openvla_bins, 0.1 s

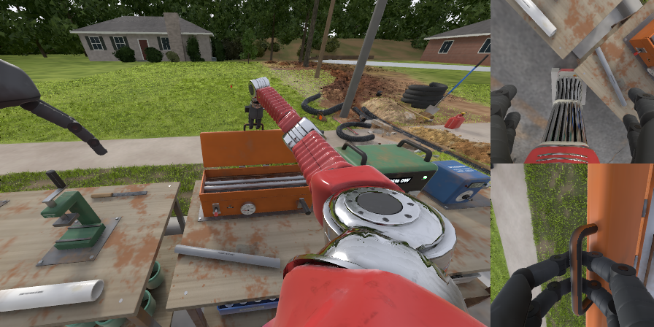R 46 -208 894, -5 46 88, 8 88 -46, 0, tips 18 -1 144, 18 6 145, -18 7 145, -18 -2 143. L -334 -2 268, 0 83 55, 63 -43 64, 126, tips 18 74 147, 18 -74 147, -18 -74 147, -18 74 147. Camera 713, 0 -83 -55

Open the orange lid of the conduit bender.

128 128 128 128 128 128 0 128 128 128 128 128 128 128 128 128 128 128 128 128 128 128 128 128 128 255 128 128 128 128 128 128 128 128 128 128 128 128
